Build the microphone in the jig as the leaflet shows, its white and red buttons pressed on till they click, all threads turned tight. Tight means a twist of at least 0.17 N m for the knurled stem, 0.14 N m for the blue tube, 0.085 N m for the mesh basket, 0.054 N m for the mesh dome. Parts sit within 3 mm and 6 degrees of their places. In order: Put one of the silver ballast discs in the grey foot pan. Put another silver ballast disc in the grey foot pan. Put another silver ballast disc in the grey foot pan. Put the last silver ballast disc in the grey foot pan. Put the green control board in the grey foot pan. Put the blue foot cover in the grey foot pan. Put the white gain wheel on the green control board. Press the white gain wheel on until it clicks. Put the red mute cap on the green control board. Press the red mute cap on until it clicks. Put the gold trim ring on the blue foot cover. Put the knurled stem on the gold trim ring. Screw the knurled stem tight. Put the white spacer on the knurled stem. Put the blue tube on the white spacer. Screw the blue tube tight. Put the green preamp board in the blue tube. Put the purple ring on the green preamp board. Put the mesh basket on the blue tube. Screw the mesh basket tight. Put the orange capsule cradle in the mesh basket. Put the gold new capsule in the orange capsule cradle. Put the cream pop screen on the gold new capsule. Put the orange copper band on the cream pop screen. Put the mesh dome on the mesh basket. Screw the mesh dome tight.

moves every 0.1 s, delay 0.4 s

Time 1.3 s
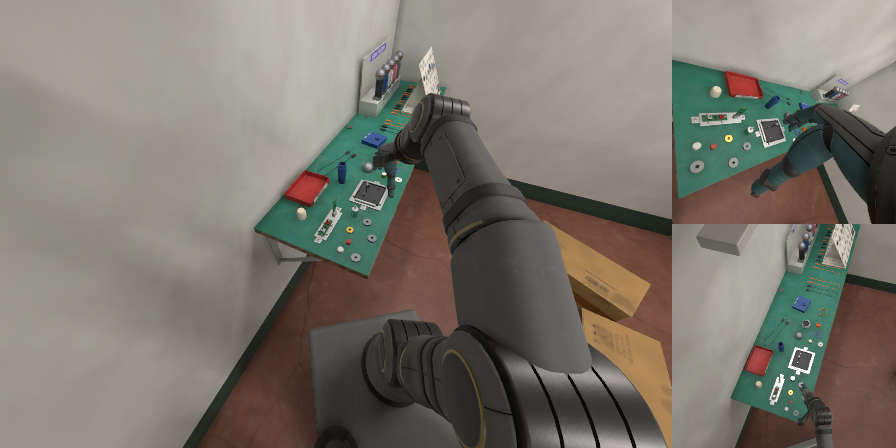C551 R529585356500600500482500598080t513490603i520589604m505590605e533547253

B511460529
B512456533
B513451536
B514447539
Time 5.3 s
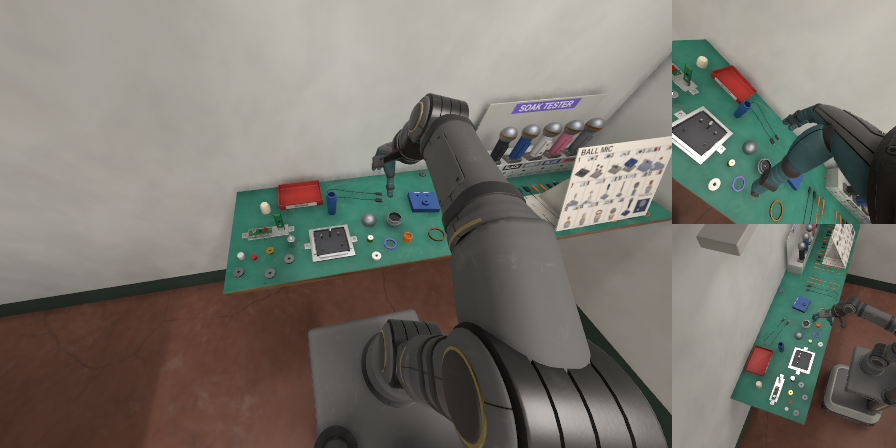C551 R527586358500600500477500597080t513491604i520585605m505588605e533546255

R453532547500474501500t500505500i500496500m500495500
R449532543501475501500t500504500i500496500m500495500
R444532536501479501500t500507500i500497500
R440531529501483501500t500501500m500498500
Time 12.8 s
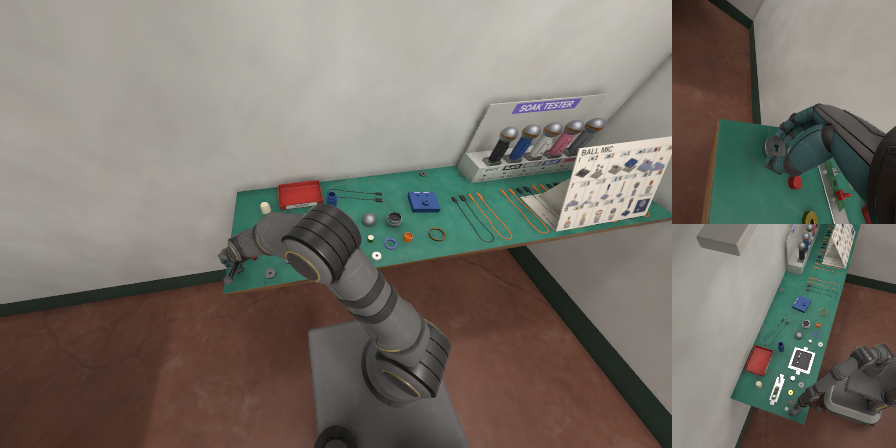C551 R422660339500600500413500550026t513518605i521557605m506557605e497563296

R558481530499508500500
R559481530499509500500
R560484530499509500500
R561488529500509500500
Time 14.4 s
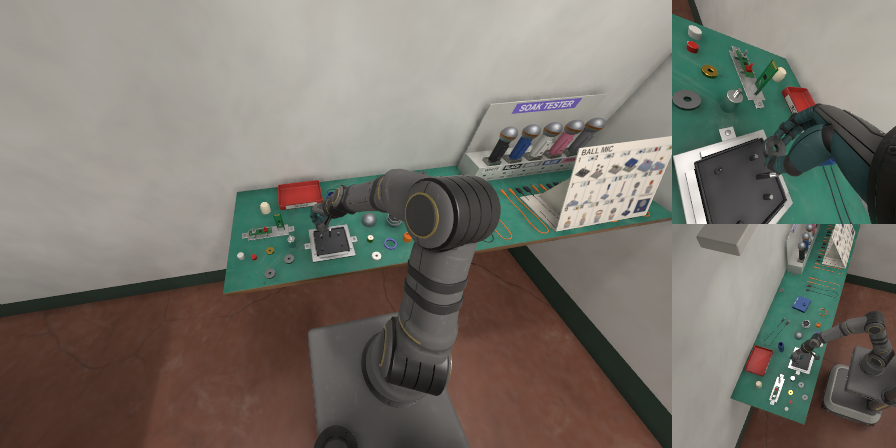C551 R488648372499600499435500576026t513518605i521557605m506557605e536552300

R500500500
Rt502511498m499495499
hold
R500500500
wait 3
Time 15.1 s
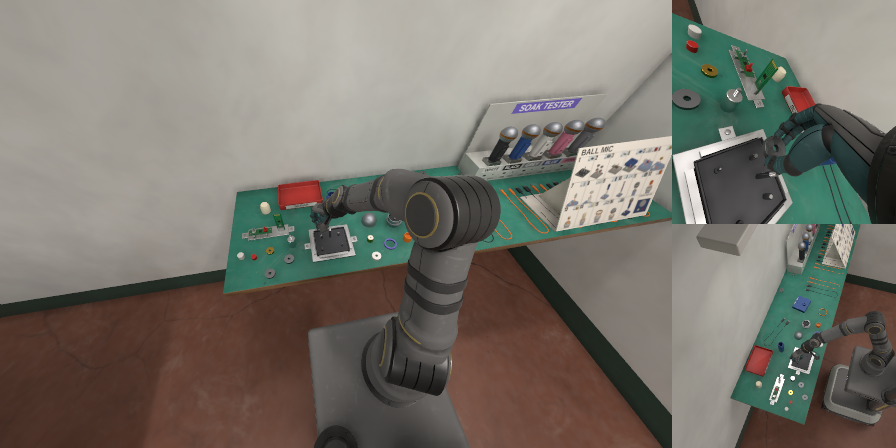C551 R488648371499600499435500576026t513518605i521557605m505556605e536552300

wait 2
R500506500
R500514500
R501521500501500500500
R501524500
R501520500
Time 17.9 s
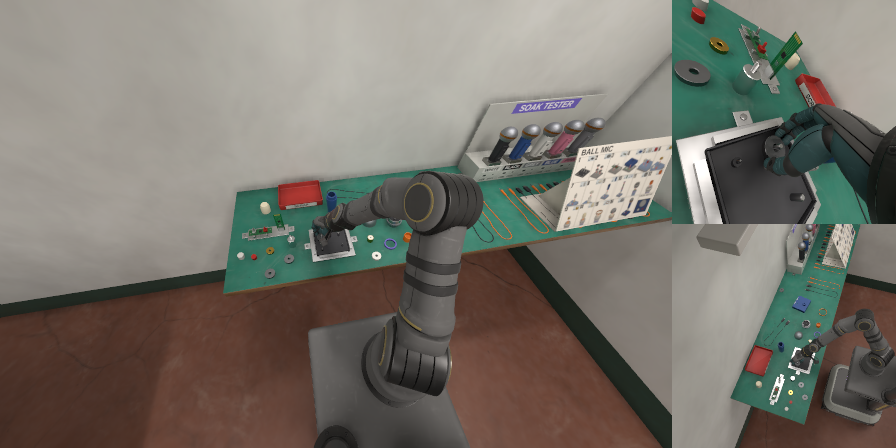C551 R487663371499600500435500576032t513515605i520560606m505559606e539559311

R500500501m501503500
Rm501503500
Rm500504500
Rm500504500
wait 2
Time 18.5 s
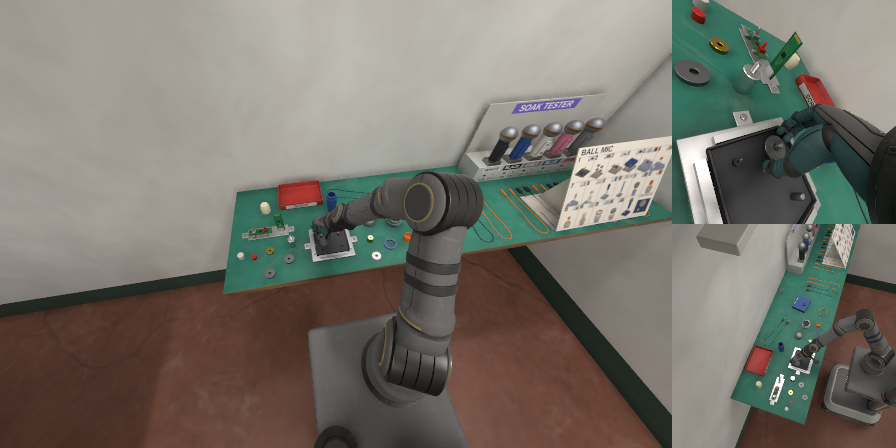C551 R487663371499600500435500576039t513513605i520565606m506564605e539559311

R501492501t500498500i500502500m500507501
R500482500m500508501
R495470496500499500500m500505501
R487463489500496500500m500499500
R472469477500490500500
R459481465500485500500m500497500e484489481
R451493458499481499500e484494489
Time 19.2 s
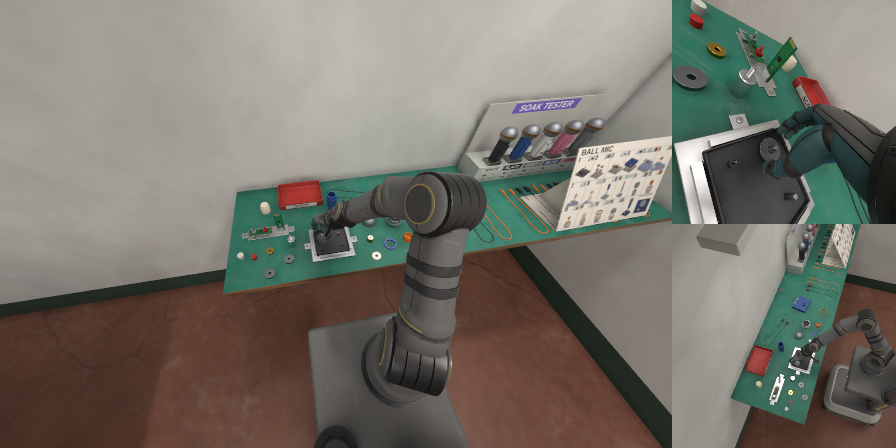C551 R487658371499600500435499576044t512512605i520567606m506571606e538556306

R448500456499480500500m500499500e484499496
R449508457500481500500e485504505
R450515459500483500500
R455519462500484500500
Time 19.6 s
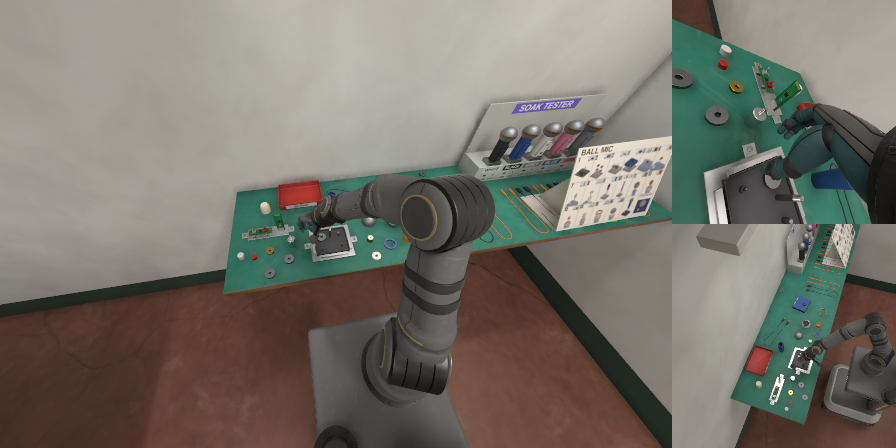C551 R474649360500600500423500564043t513511605i520567606m506568606e532551299

R460519467500486500500
R470514475500489501500
R480509483500493501500
R490505492500496501500
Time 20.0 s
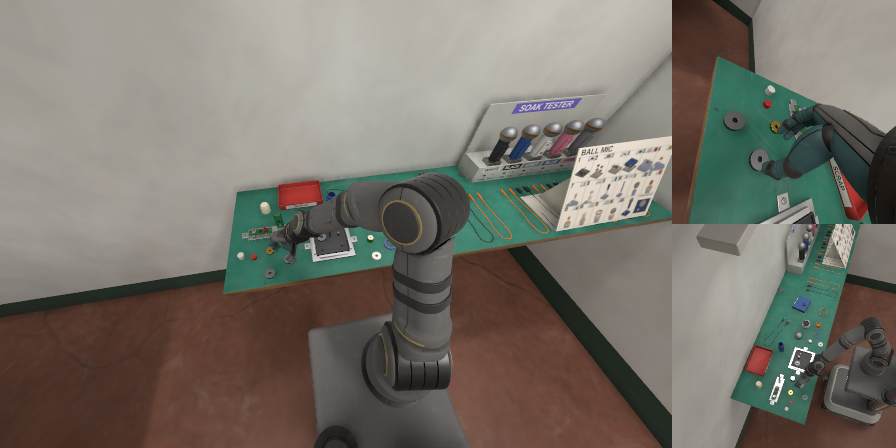C551 R455654344500600500410500544043t513511605i520567606m506568606e526553301

R497502497
hold
hold
hold
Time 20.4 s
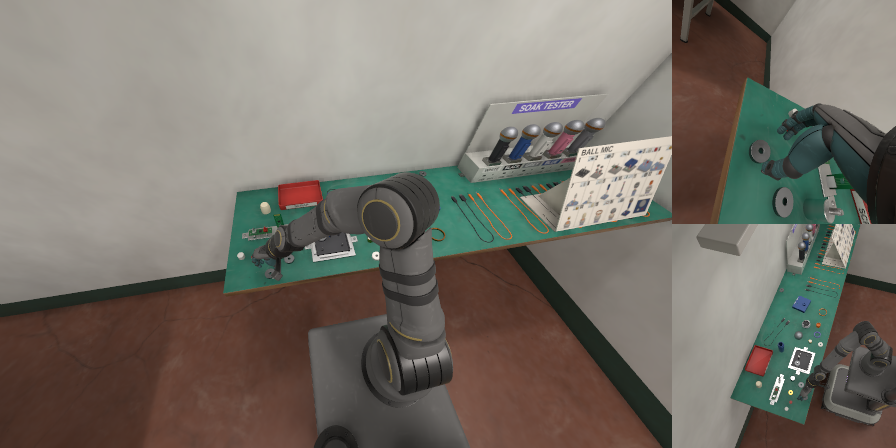C551 R446658337500600500406500534043t513511605i520567606m506568606e521556304

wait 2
R500505500
R500511500500500499500
R500516501
R501518501
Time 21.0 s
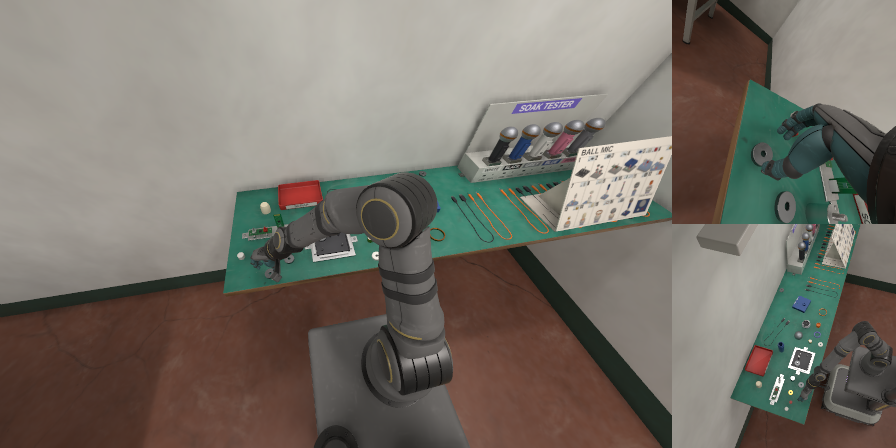C551 R446658336500600500406500534043t513511605i520567606m506568606e521556305

R501516501
R501512500
hold
hold
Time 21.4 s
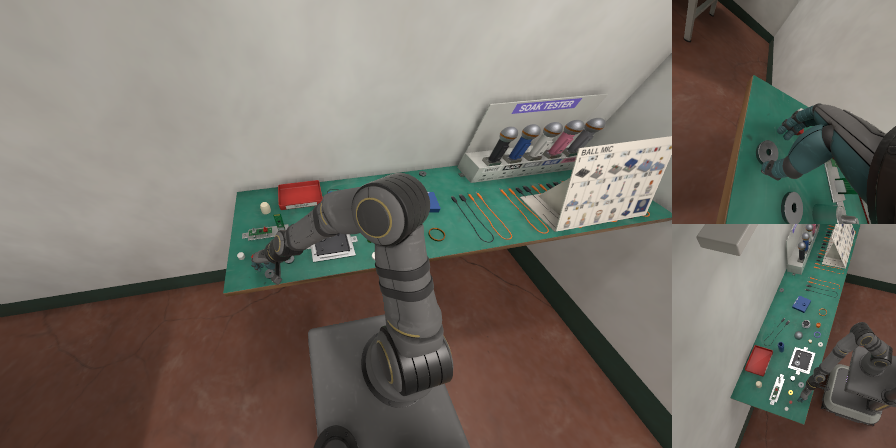C551 R446664336501600500406501534043t513511605i520567606m506568606e520559308

hold
Rt500505500i500495500m500495500
R501501501499500500500
Rt500505500i500495500m500495500
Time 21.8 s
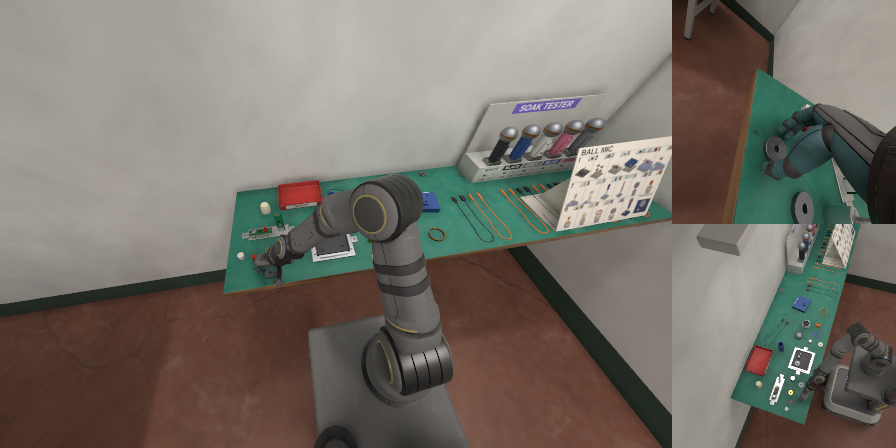C551 R446667336500600500406500534043t513511605i520567606m506567605e519561310

Rt500505500i500494500m500495500
R501501500i500493500m500495500
Rt500505500m500495500
Rt500506499i500492499m500495499
Rt500501499i500491499m500499499
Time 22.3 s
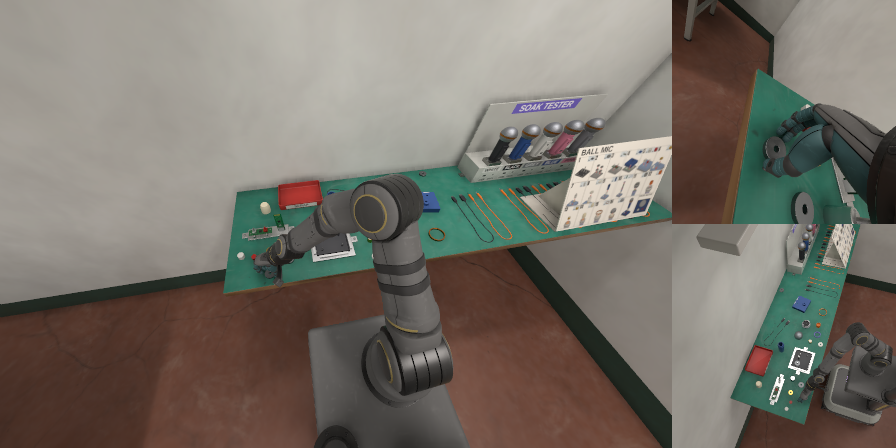C551 R446667337500600500406500534035t513515605i520565606m506562605e520561311

Ri500492499
Rt500503500i499498500m500499500
Rt501509499i499497499m500497500
Rt501513498i499495499m500495499
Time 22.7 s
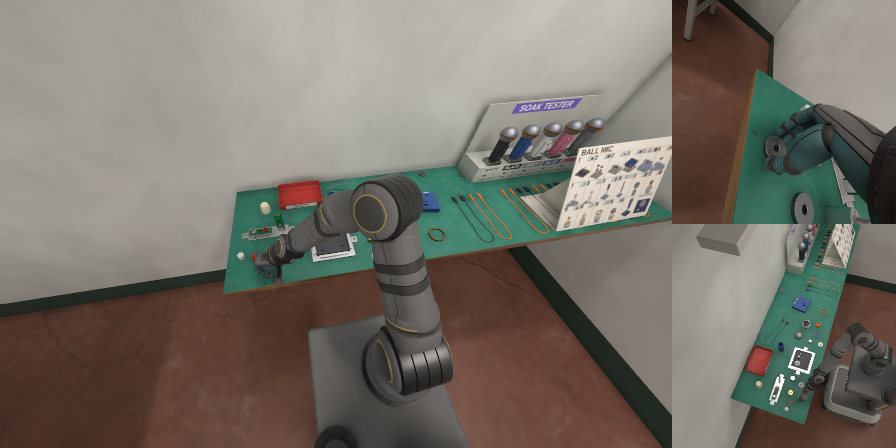C551 R446667337500600500406500534028t513518605i520559606m506559605e519561311

R502498500i499494498
R502493500i499493498m500494498
R501487500
R501483500
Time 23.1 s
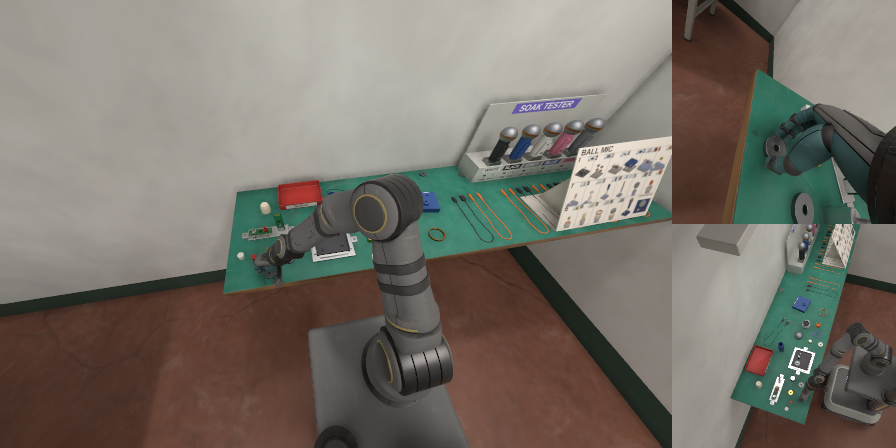C551 R446667337500600500406500534027t513519605i520559606m506559605e519561311

R501485500
R501490501
hold
hold
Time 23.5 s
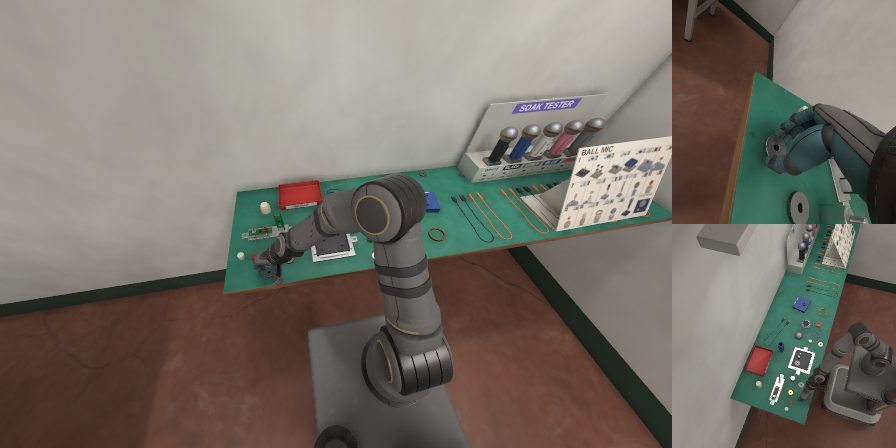C551 R446663336500600500406500534026t513519605i520558605m506558605e520559308

hold
R503496507500504500500
R506491516500510500500
R510485527500518500500
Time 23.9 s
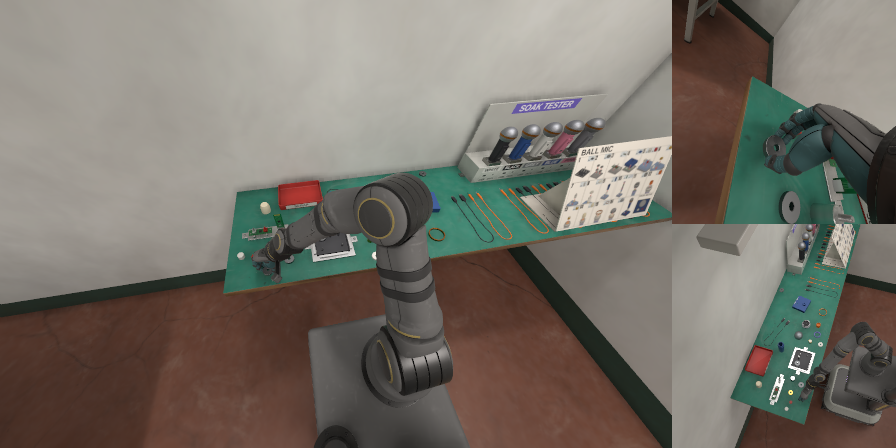C551 R446661336500600500406500534026t513519605i520558605m506558605e521557306

R515480537500524500500
R521476545500528500500
R527474549501531500500
R532480546501533500500
R536487541501534499500
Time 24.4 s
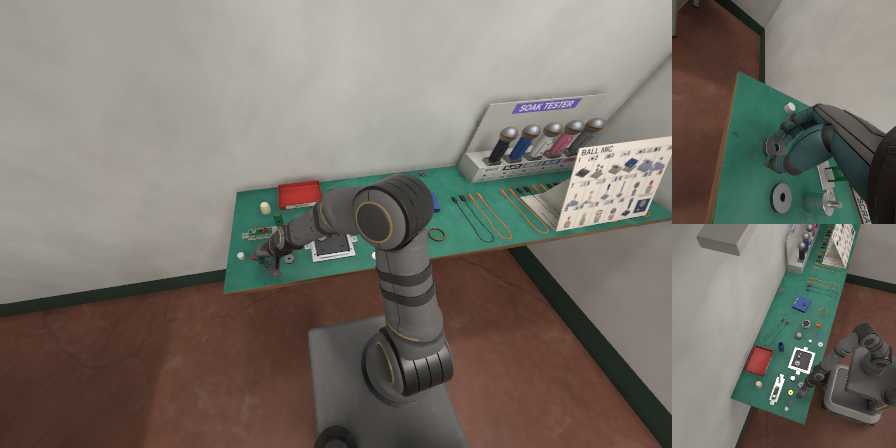C551 R448657343500600499412501548026t513519605i520558605m506558605e518555300

R541493536500534499500
R546495532500534499500
R553497527501535499500
R557498521501535499500
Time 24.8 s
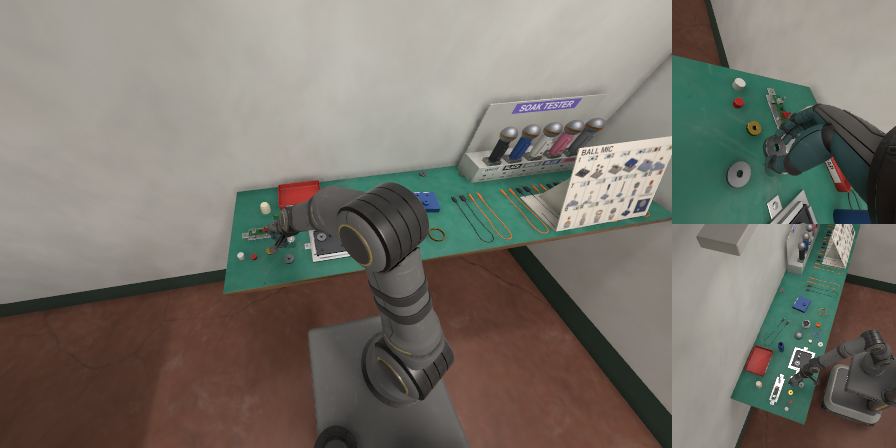C551 R458649360500600499438501578026t513519605i520558605m506558605e511553292

R557498513501535499500
R555499507500534499500
R549499503500532499500
R541500501500528499500e474517490
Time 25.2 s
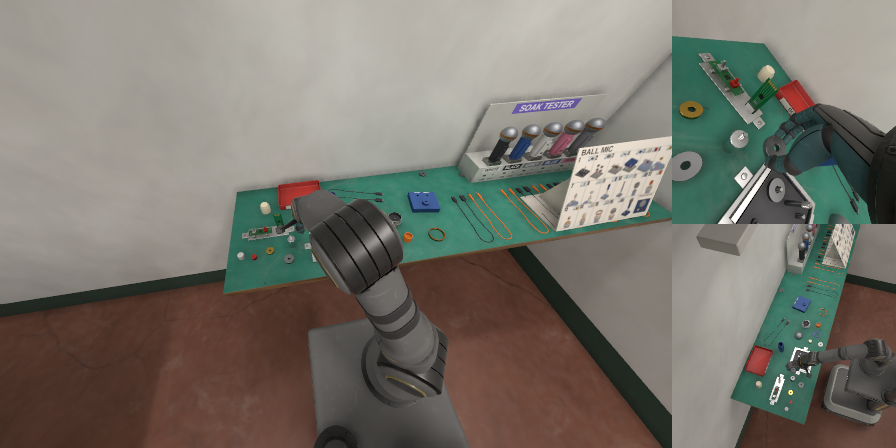C551 R476648371500600499477501597026t513519605i520558605m506558605e503555286

R533502500500520499500
R525503499500512499500
R516503500
R508502500
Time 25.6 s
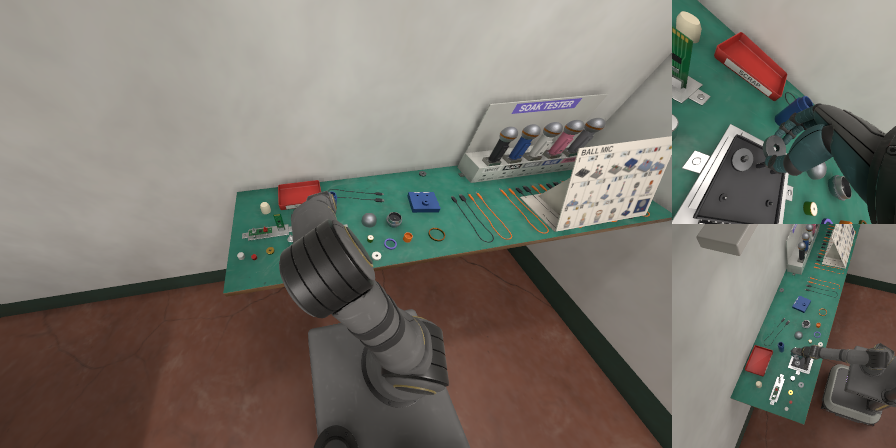C551 R495647374499600499519501598026t513519605i520558605m506558605e495559281

R503501500500500499500
R501500500
hold
hold
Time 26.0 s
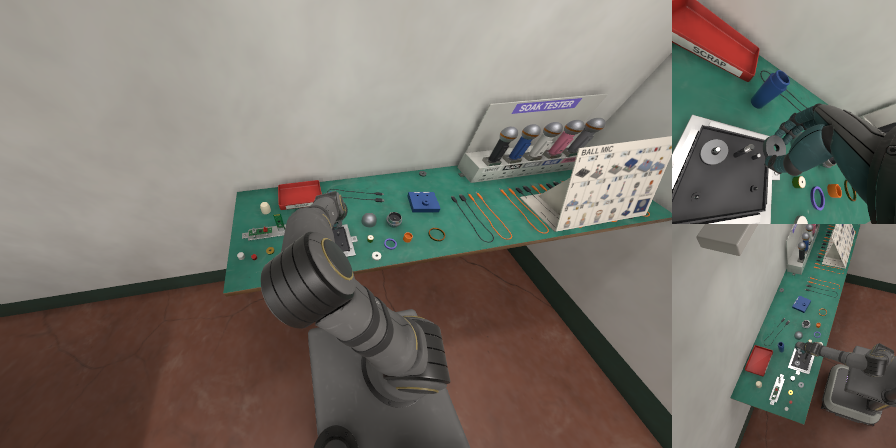C551 R503648374500600499534501594026t513519605i520558605m506558605e493561281

hold
hold
hold
R501507501
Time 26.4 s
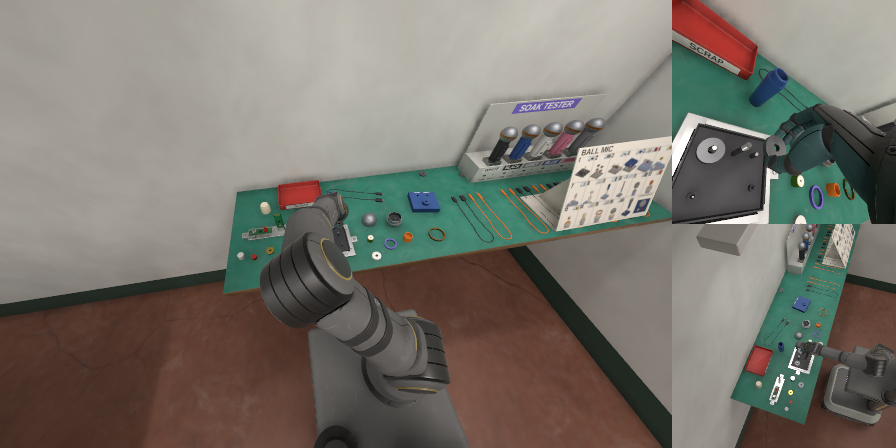C551 R503648374501600499534500594026t513519605i520558605m506558605e493561281

R501514501499500500500
R501521501
R500523501
R500520501
R500514501
R501510500
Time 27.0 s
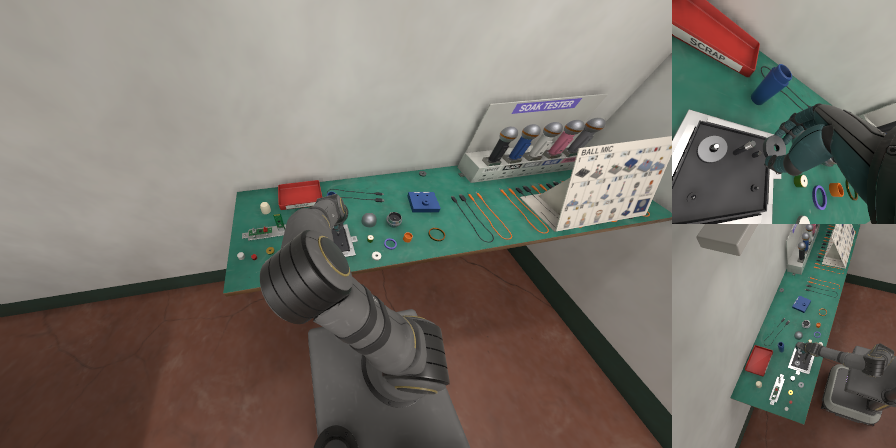C551 R503652374501600499534501594026t513519605i520558605m506558605e492562283

R501508500
R501509500
R500510501
R500510500
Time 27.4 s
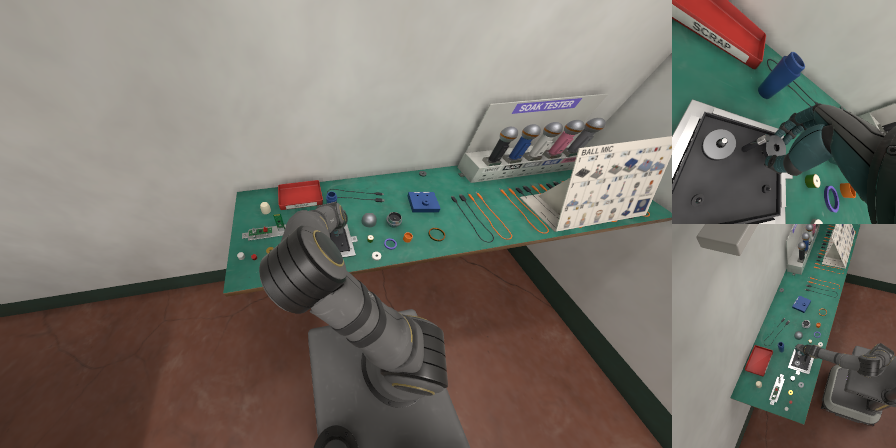C551 R503658374501600498533501594026t513519605i520558605m506558605e490564287

R501508500
hold
Ri500495499
hold
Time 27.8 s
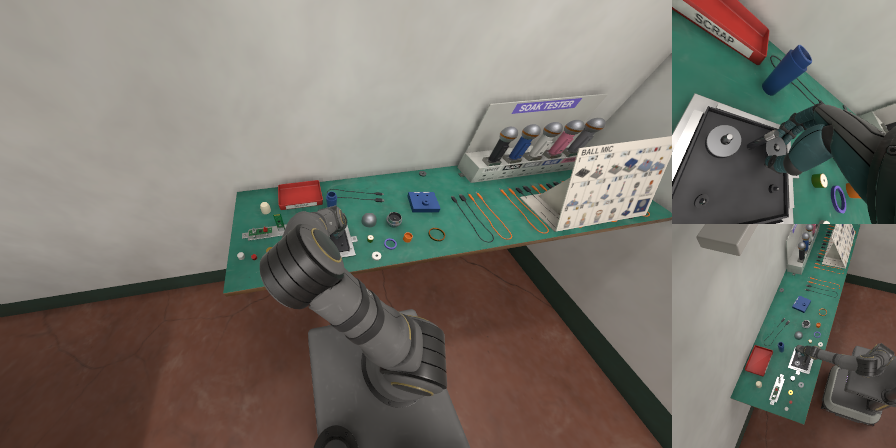C551 R503662374501600498534501594026t513519605i520558605m506558605e490566288

hold
Rt501506499i499497499m500497499
Rt500499500i499500500m499500500
Ri499501500m500501500
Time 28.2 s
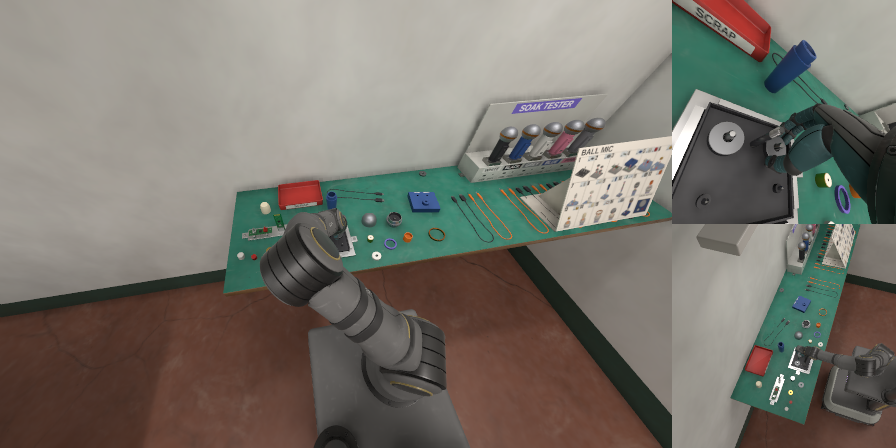C551 R503663374501600498534501594026t513519605i521558605m506558605e489566289

Rt500499500i500502500m500502500
Rt500498500i500502500m501503500
Rt500497500i500503500m500503500
Rt500495500i500505500m500505500
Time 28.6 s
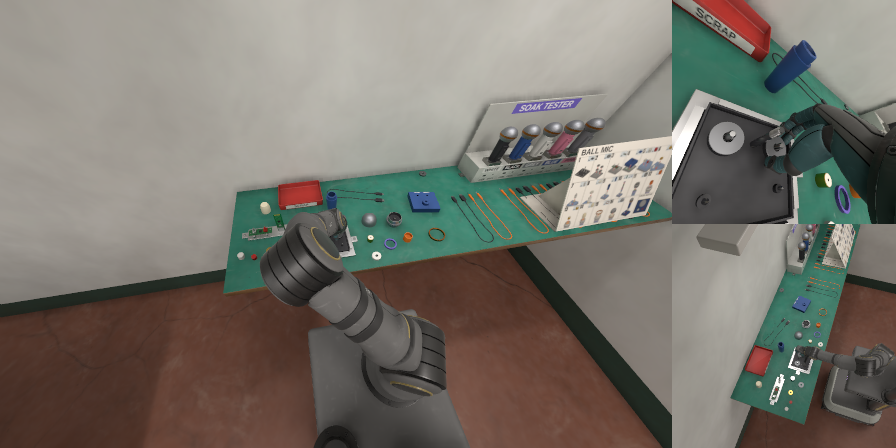C551 R503663374501600498534501594028t512517605i520559605m505559605e490566289

Rt500497500
hold
hold
R501500501
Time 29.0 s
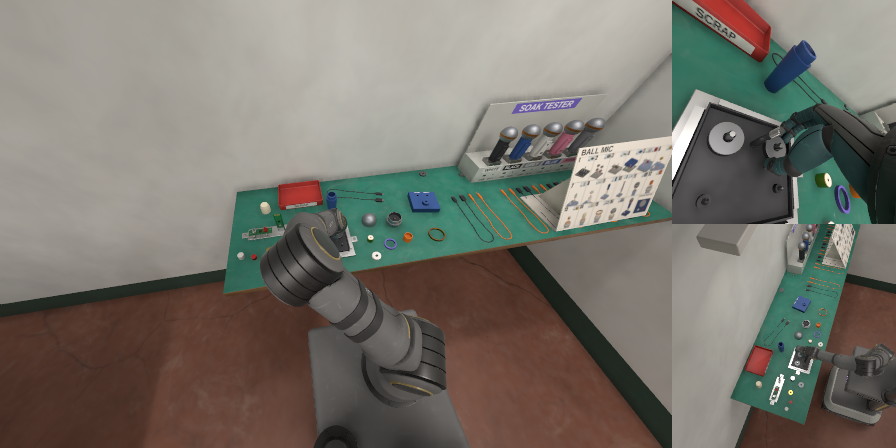C551 R503663374501600498534501594035t512515605i520562605m506562605e490566289

Ri500502500m500502500
Rm499502500
hold
Ri500503500
hold
R501495501t500498500i500506500m500504500
R501487501m500505500
R499475500500499501500i500506500
R495464498500496501500i500501500m500501500
R486462495500489500500i500498500m500499500
